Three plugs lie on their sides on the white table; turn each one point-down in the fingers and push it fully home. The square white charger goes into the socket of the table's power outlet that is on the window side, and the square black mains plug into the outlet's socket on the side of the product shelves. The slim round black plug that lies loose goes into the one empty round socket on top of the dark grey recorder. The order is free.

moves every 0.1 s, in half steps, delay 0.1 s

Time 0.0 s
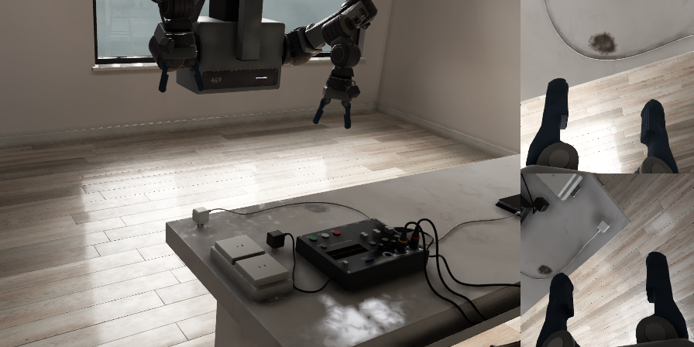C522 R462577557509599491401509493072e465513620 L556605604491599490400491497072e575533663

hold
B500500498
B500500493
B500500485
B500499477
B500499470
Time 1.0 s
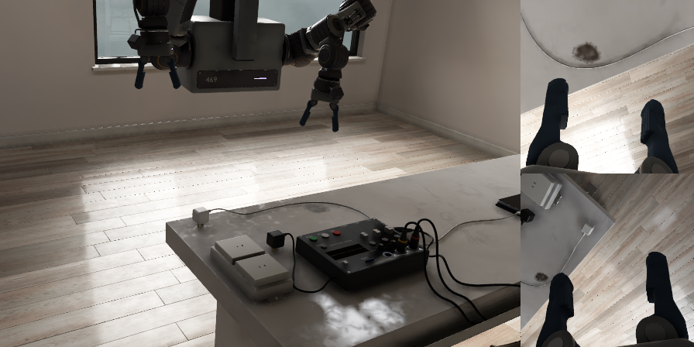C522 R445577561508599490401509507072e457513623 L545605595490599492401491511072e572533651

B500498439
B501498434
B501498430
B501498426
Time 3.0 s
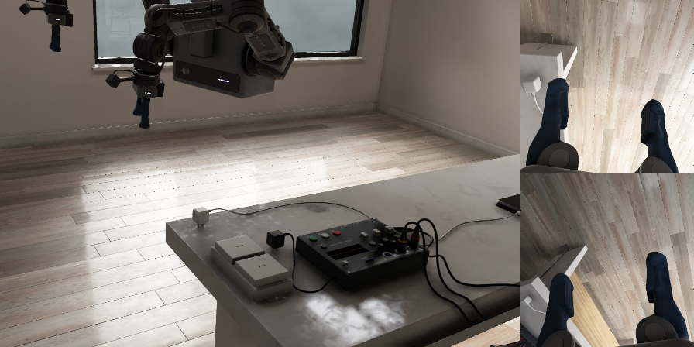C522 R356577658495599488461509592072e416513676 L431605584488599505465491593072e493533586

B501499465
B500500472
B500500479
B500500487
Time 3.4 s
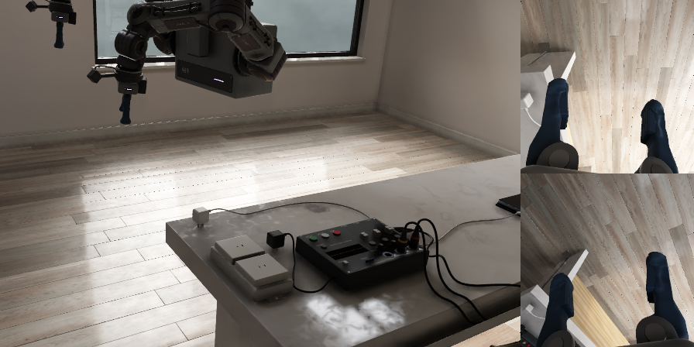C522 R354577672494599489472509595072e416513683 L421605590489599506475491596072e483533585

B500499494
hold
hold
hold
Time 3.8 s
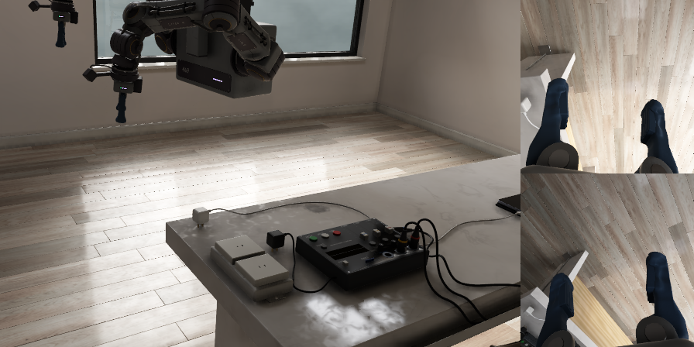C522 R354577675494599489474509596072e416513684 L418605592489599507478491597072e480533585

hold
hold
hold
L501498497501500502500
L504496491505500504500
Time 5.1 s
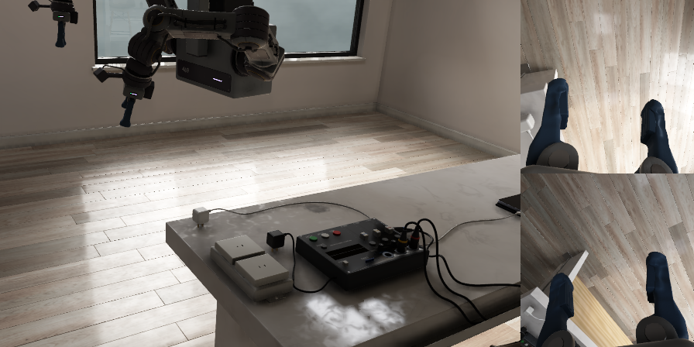C522 R354577675494599489474509596072e416513684 L424601579470593520483474595072e498541573

L579496403504492537500e629568480
L596500400500488538500e633572496
L612506399494484536500e638572515
L629512400490480534500e635574533
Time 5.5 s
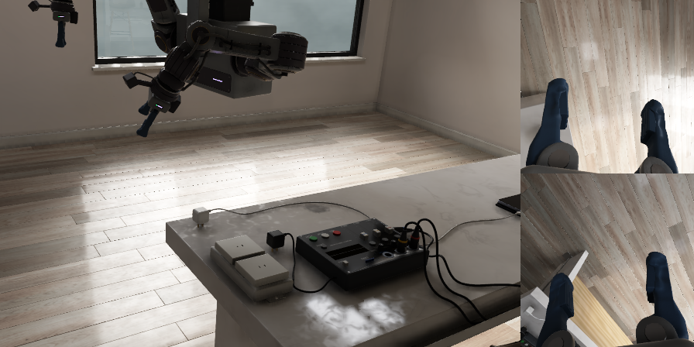C522 R354577675494599489474509596072e416513684 L440600559446581521486466593072e520553569

L643516408485478530500
L656520417481476523500
L664524431478472518500
L668526445475472513500e604552591
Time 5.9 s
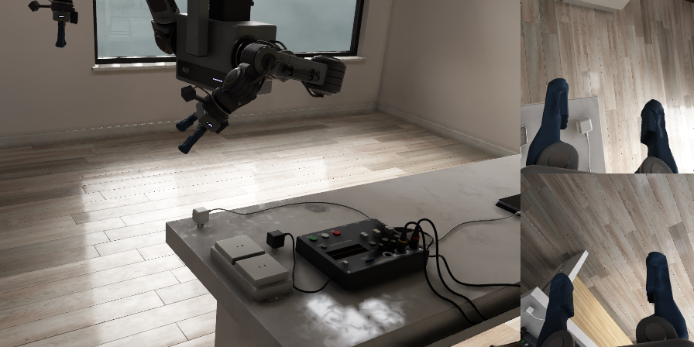C522 R354577675494599489474509596072e416513684 L467603543430571505479472594072e545566577

L668526461475472508500e592540598
L665524475475472501500
L654520488477472497500
L640518499481476495500
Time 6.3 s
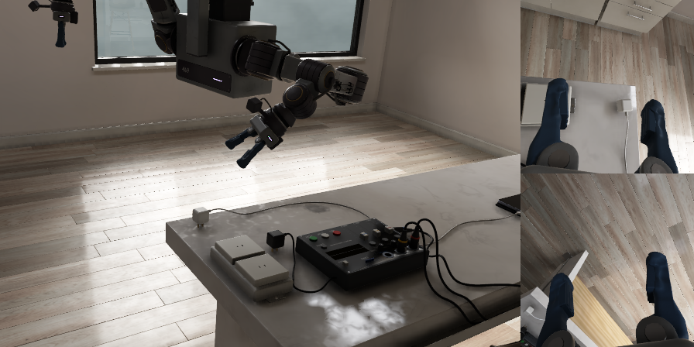C522 R354577675494599489474509596072e416513684 L497607536428567481463486592072e563574594

L621514506484480493500
L600512510486482492500
L577508512489486493500
L553506510492490495500e514498538
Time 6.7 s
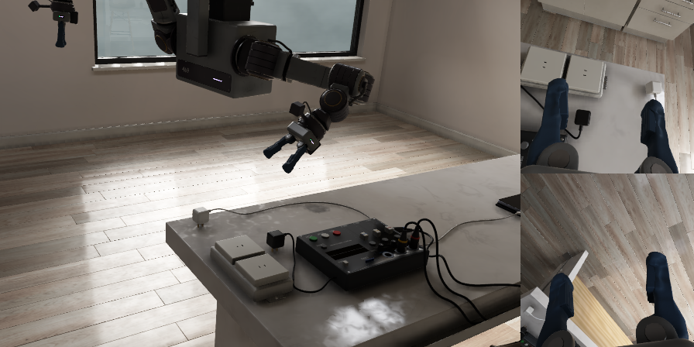C522 R354577675494599489474509596072e416513684 L519610537434566465451497587072e570578609

L531502505
L513502502499498498500
hold
L500500500
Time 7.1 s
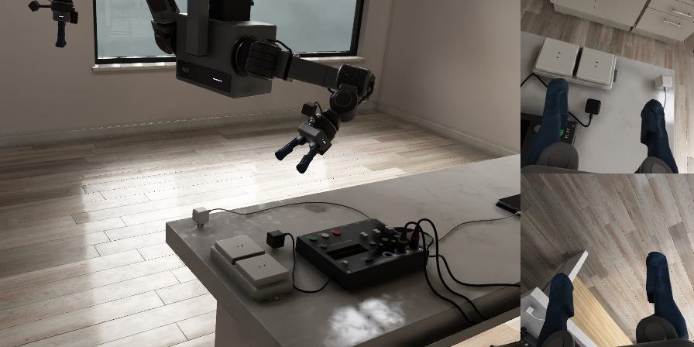C522 R354577675494599489474509596072e416513684 L524610538436567462449500586072e572578615

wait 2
R500502500 L500502500
R500510500e500512500 L500512500e500510500
R500526500e500526500 L500526500e500526500
R500542500e500540500 L500540500e500540500
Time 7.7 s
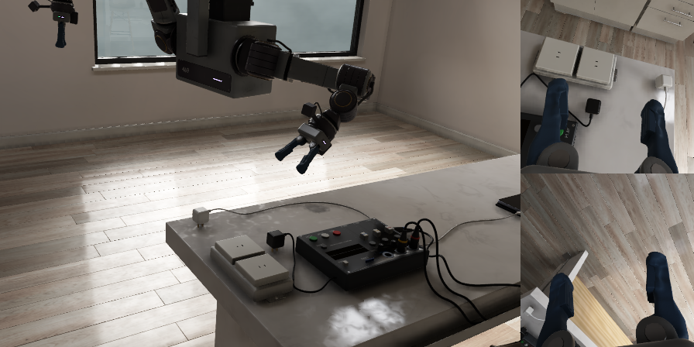C522 R354578675493599489474509596072e416513684 L524610538436567462449500586072e572578615

R500554500e498548497 L500552500e500548500
R500558500e499552494 L500560500e500550500
R500554500e500550496 L500556500e500550500
R500546500e500548500 L500546500e500548500
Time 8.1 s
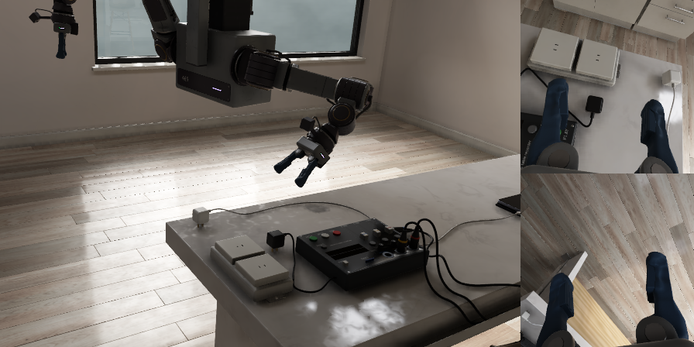C522 R354586675494599489474509596072e416521683 L524618538436567462449500586072e572586615

R500548500e501548502 L500546500e500548500
R500548500e501548502 L500548500e500548500
R500550500e500548500 L500550500e500548500
R500546500e500548500 L500546500e500548500
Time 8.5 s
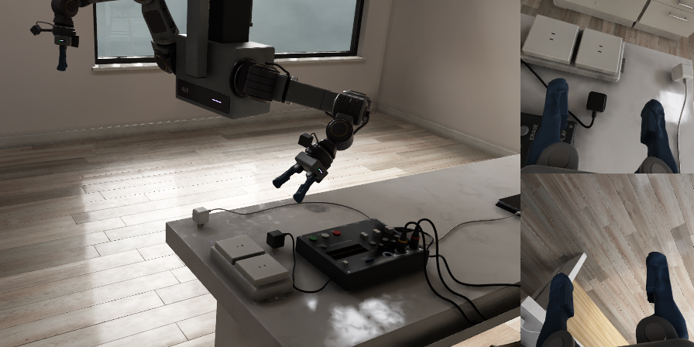C522 R354596675494599489474509596072e416530683 L524629538436567462449500586072e572595615

R500546500e500548500 L500546500e500548500
R500546500e500548500 L500548500e500548500
R500542500e500546504 L500542500e499546498
R500532500e502540508 L500532500e501540497
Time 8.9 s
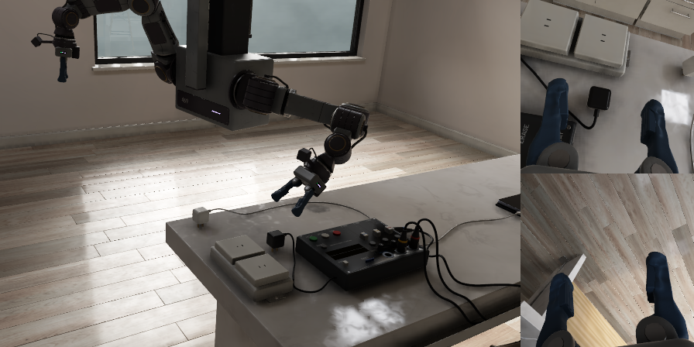C522 R354605675494599489474509596072e416539683 L524638538436567462449500586072e572604615

Le501524497
hold
hold
hold
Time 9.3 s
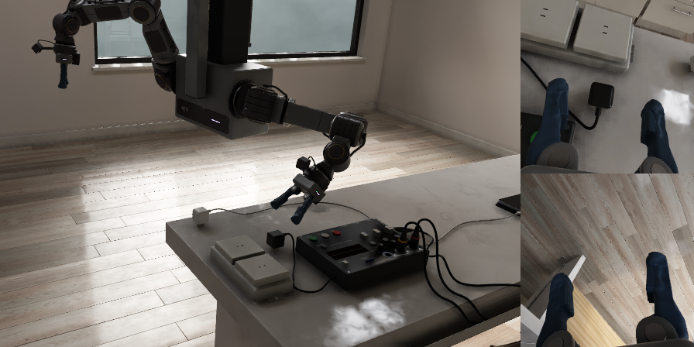C522 R354609675493599489474509596072e416544685 L524642538436567462449500586072e572609615

L493514497501500497482
L490530495502498496500
L483548492502498496500
L480558491502498496500
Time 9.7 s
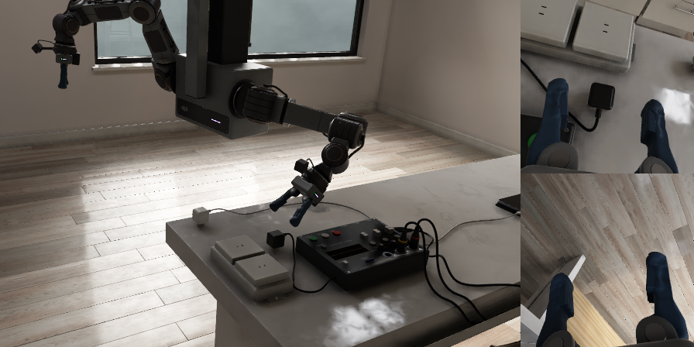C522 R354609675493599489474509596072e416544684 L524643538437567462449500586072e571609614

L483558492
L489552493501498497500
L494540494
L495530496
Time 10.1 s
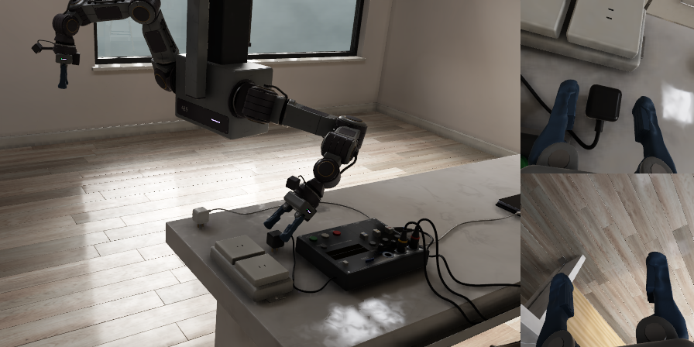C522 R354609675493599489474509596072e416544684 L520654536438569462448500585054e571612612

L497518499
hold
hold
L500500500500500500460
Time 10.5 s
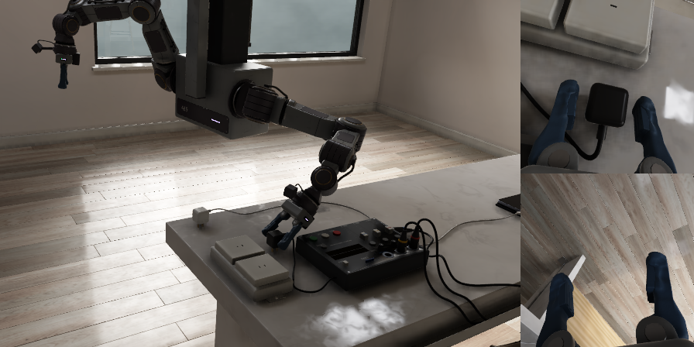C522 R354609675493599489474509596072e416544684 L520658535439570462447500585054e570613612

L500500500500500500460
L500500500500500500460
L500500500500500500460
L500500500500500500460
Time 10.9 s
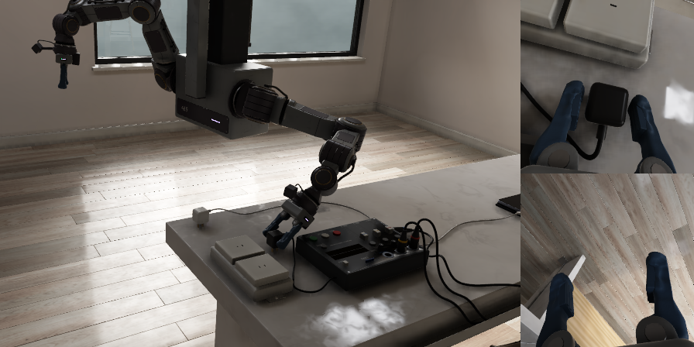C522 R354609675493599489474509596072e416544684 L520658535439570462447500585040e570613612

hold
hold
hold
hold
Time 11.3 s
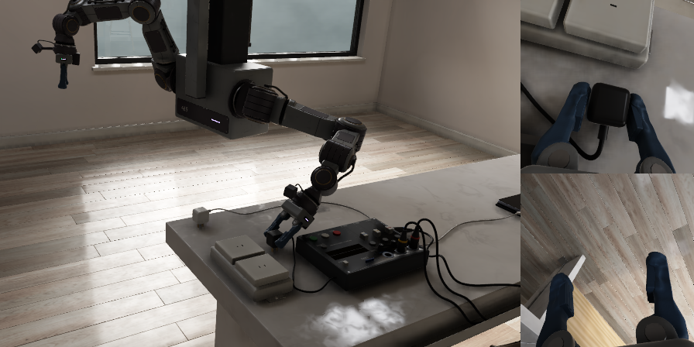C522 R354609675493599489474509596072e416544684 L520658535439570462447500585033e570613612

hold
L500478500
L499452498
L501426495
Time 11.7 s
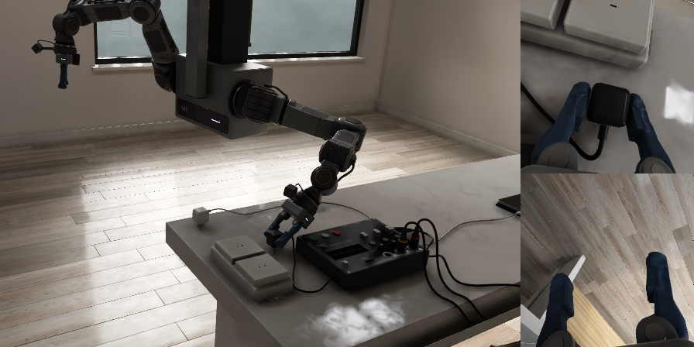C522 R354609675493599489474509596072e416544684 L520658536439570462447500585032e570612612

L501418486
L504432460
L505454431
L508474409
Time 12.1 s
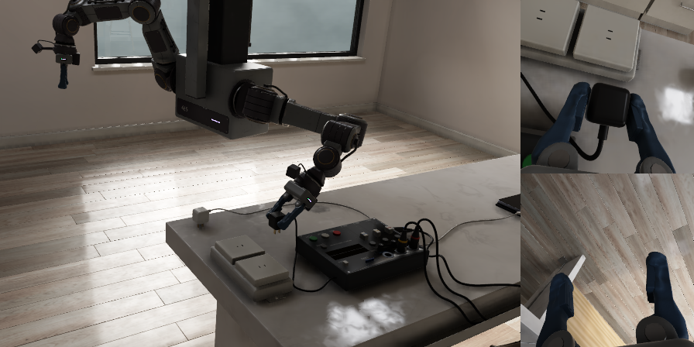C522 R354609675494599489474509596072e416544684 L520644533439570462447500585032e570608608

L509484399
L510490405
L509492415
L508496432
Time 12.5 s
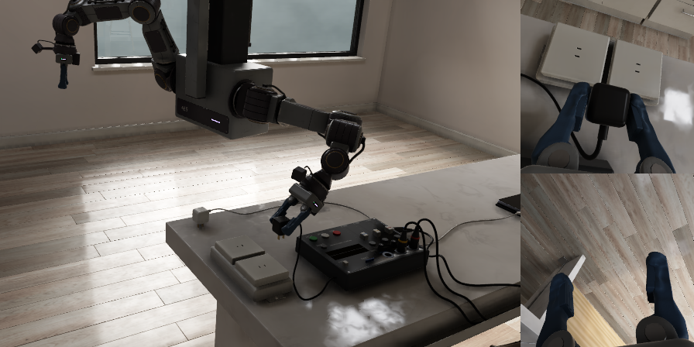C522 R354609675494599489474509596072e416544684 L522640516438569463448499585032e562603593

L505498450
L504500472
hold
L502500496
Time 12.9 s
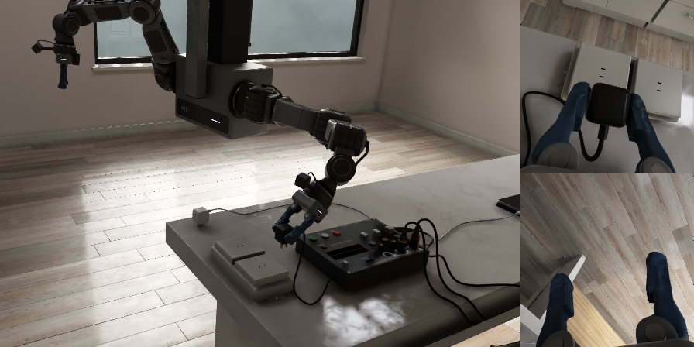C522 R354609675493599489474509596072e416544684 L522639507439569462447500585032e554600584

hold
hold
L480510486496500498500
L461520475491500494500
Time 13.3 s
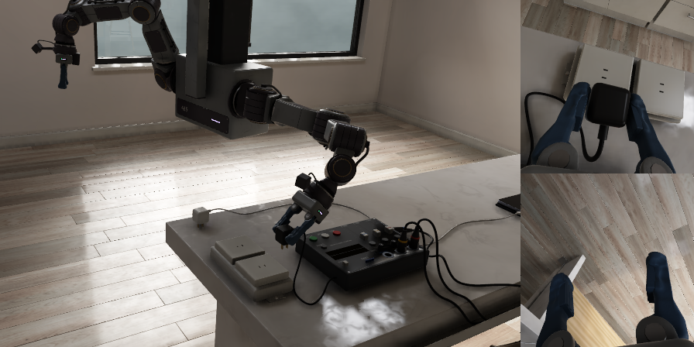C522 R354609675493599489474509596072e416544684 L523639506439570462447500585032e553600583

L448528468488500491500
L452528471485500490500
L463524478487500494500
L474520488491500496500
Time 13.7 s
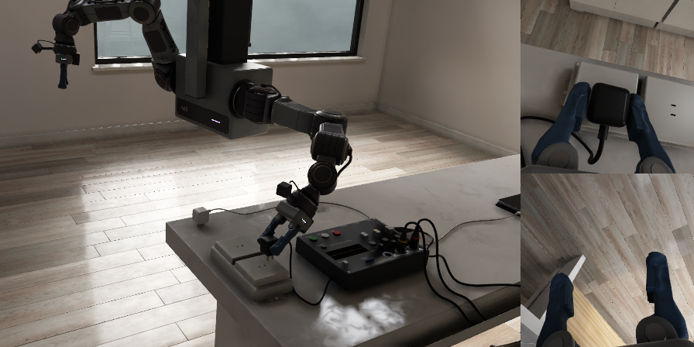C522 R354609675493599489474509596072e416544684 L514644500443570457448509585032e552601582

L486514492
L493512497
L496506498
L496504498
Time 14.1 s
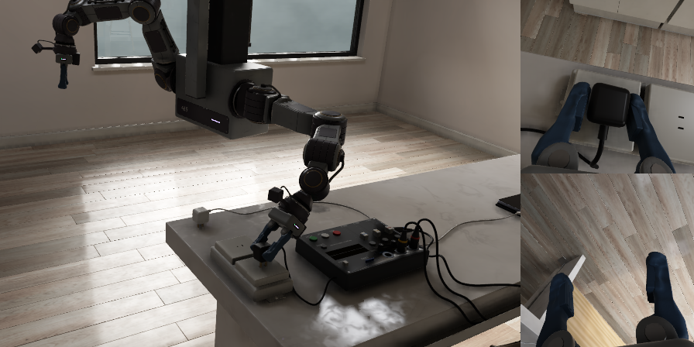C522 R354609675493599489474509596072e416544684 L511647499443569455448512584032e552601582

L495502499
L495502499
L496502500
L496502505
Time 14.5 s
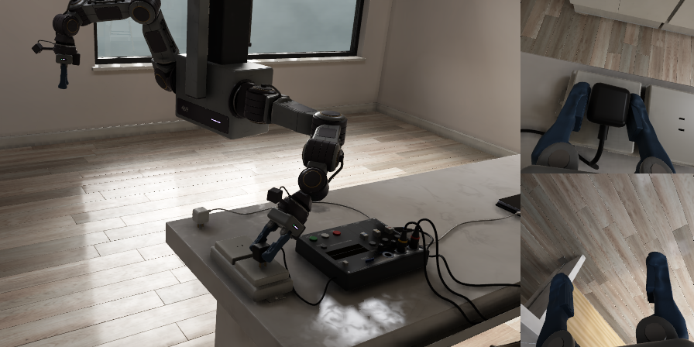C522 R354609675494599489474509596072e416544684 L511647499444569455448512584032e551601582

L495504508
hold
L501504502507500503500
L502504496511500507500
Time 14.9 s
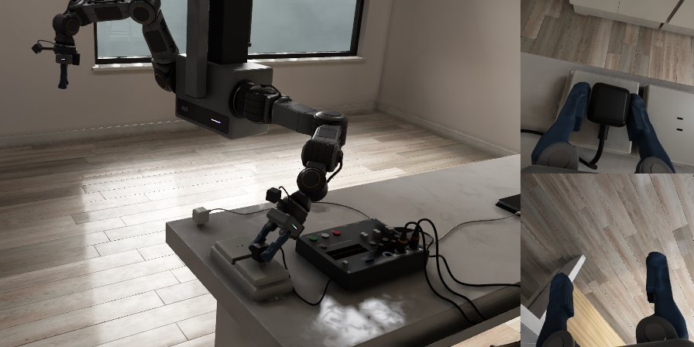C522 R354609675494599489474509596072e416544684 L511647499444569455448512584032e552601582

L503504493515500510500
L503504493515500510500
hold
hold
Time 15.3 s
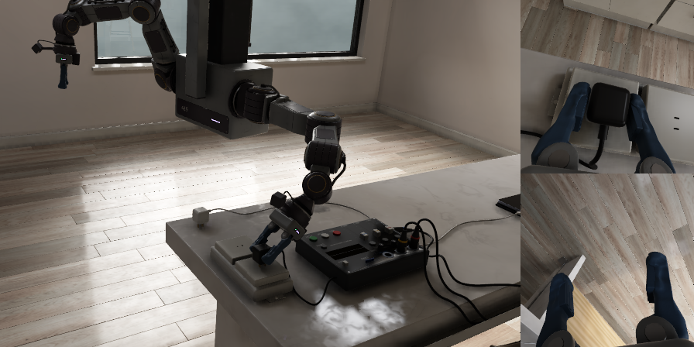C522 R354609675493599489474509596072e416544684 L511648499439570462448501585032e548601579

hold
L502502499500500500500
hold
hold
L500510500
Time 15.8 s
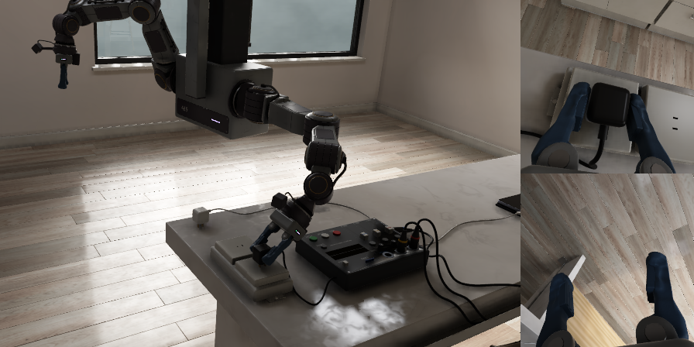C522 R354609675493599489474509596072e416544684 L511648499439570462447500585032e546601578

L499516503
L499522503
L500522504
L500522504
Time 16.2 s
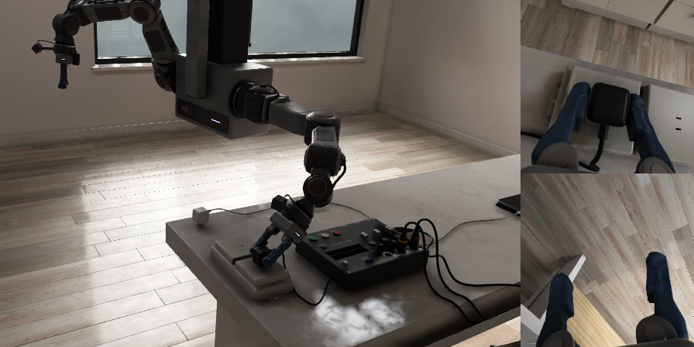C522 R354609675494599489474509596072e416544684 L511649499439569462447500585032e547601578

L501524506
L501524506
L501520506
hold
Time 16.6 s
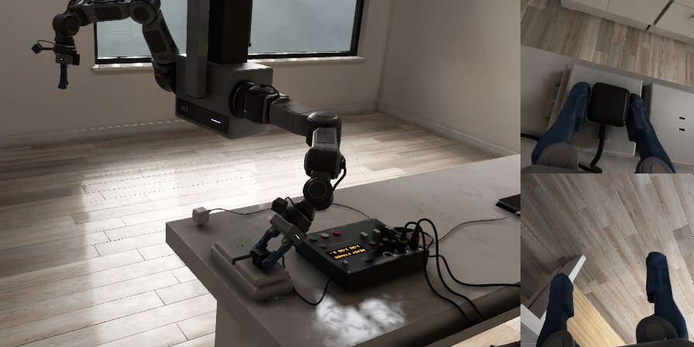C522 R354609675494599489474509596072e416544684 L511650499438568462448500585032e548601579

L500520507
hold
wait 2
L500512504
L500504500
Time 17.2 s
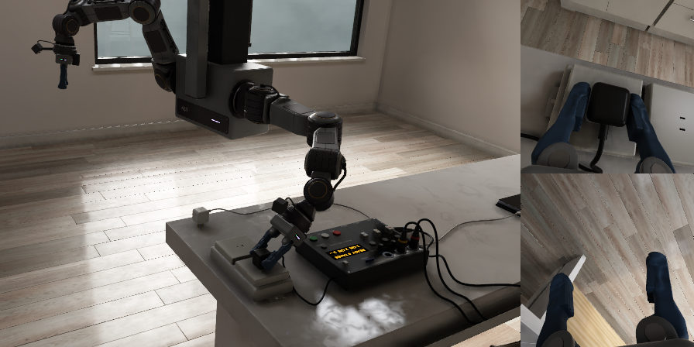C522 R354609675494599489474509596072e416544684 L511650499438568461448500585032e549601579

L500500500
L499498498
hold
hold
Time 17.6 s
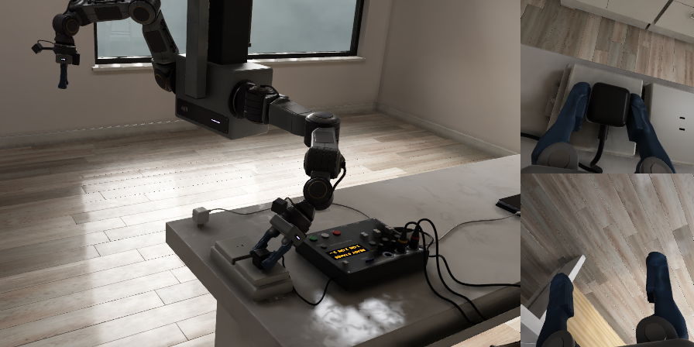C522 R354609675493599489474509596072e416544684 L511650499439569462448500585032e547601578

hold
L499498498500498500513
hold
hold
hold
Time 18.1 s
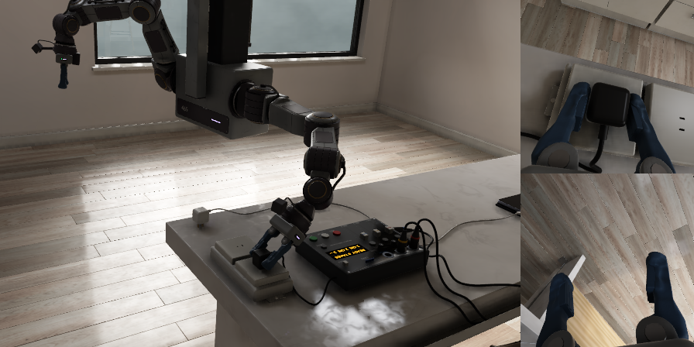C522 R354609675494599489474509596072e416544684 L511650499439569462447500585034e547601578

L503500501
hold
L505488504500500500506
L512468509
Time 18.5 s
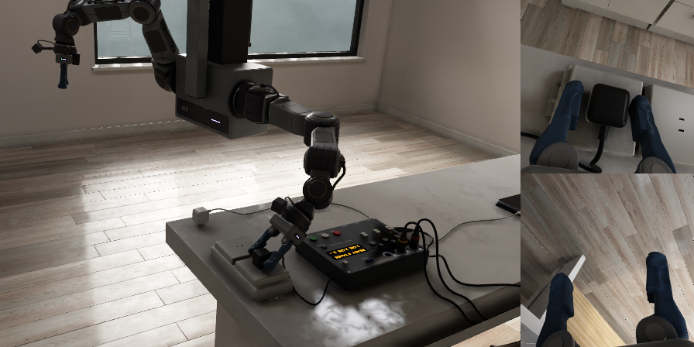C522 R354609675493599489474509596072e416544684 L511650498439569462447500585045e547601578

L509450518500500500506
L494444529
L462454542
L429476553500498500500
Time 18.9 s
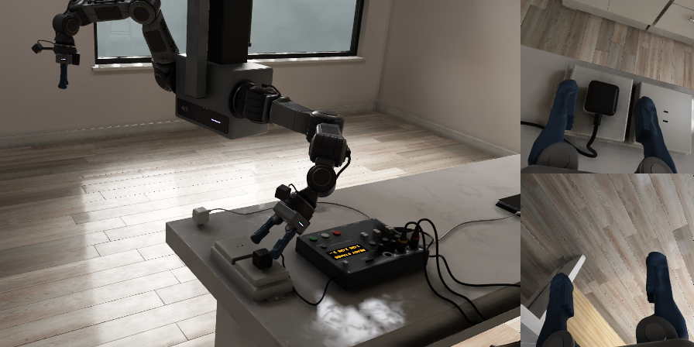C522 R354609675494599489474509596072e416544684 L512643501439569462447500585056e550600580

L404492558500496500500
L394500560
L392502561501496502500
L390502562
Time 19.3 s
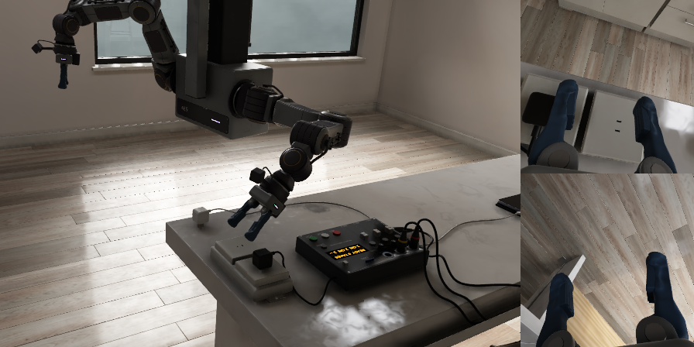C522 R354609675493599489474509596072e416544684 L497640511440570460445501584056e555602585

L390504562501498502500
L390502562500498500500
L390502562500496500500
L392502561
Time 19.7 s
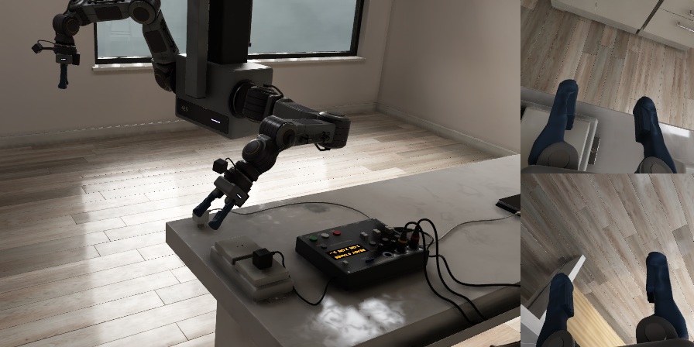C522 R354609675493599489474509596072e416544684 L478640522441570459443501582056e553602583

L392504561501496502500
L392504561
L399502557500498500500e429488457
L409502551500498500500e430492463
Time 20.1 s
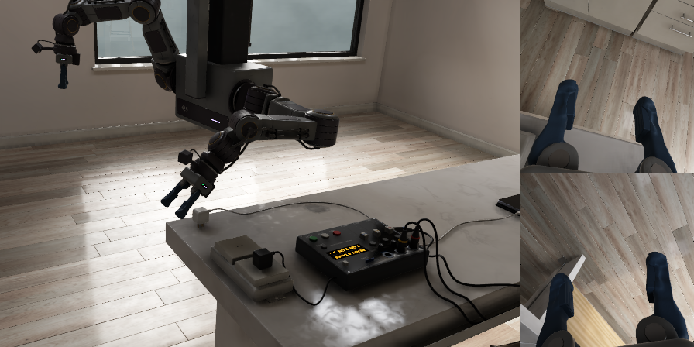C522 R354609675493599489474509596072e416544684 L460641532442570458441500581056e544599576

L426500540
L444500532
L463502520500498500500
hold
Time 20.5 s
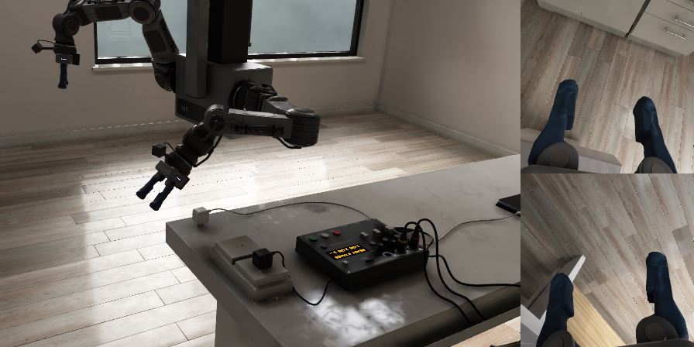C522 R354609675493599489474509596072e416544684 L443641541443570457440500580056e532597570

L493500504
hold
hold
hold
B496501500
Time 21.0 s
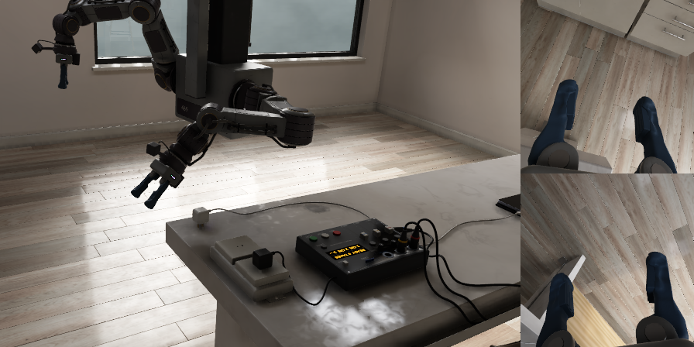C522 R354609675493599489474509596072e416544684 L441641543443570456439500580056e530597569

B486503501
B471506502
B457509503
B448511503
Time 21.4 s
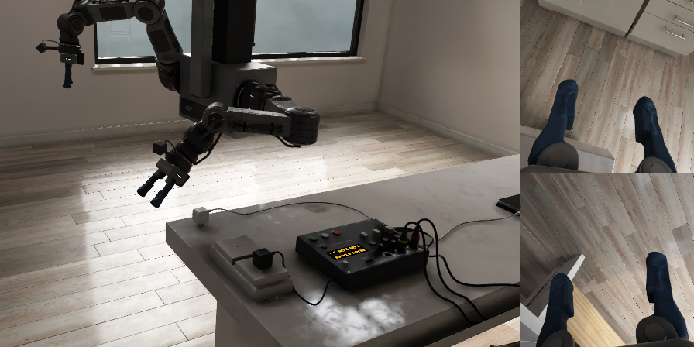C522 R359609678493599489474509596072e421544687 L446641545443570456439500579056e535597573

B445512503
B448512503
B454510503
B465507502
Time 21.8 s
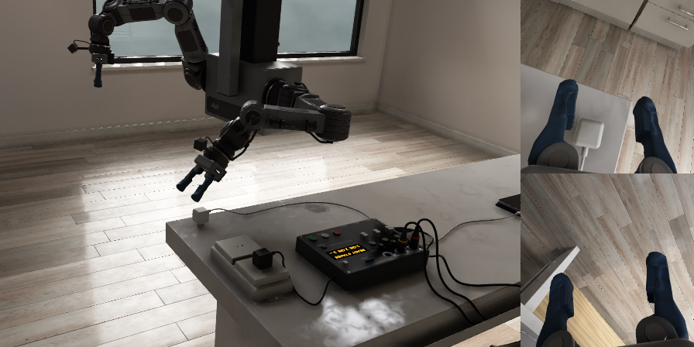C522 R380609690494599489473509596072e442544699 L469641558444570456438500579056e557597586

B480504501
hold
hold
hold
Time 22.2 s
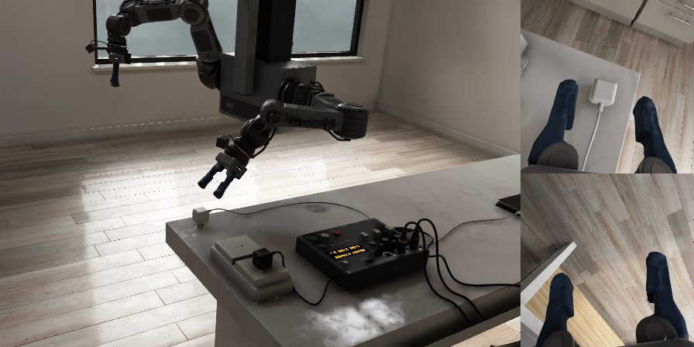C522 R389609695494599489472509596072e451544704 L479641563444570455438500579056e566597591

hold
hold
hold
L495514496
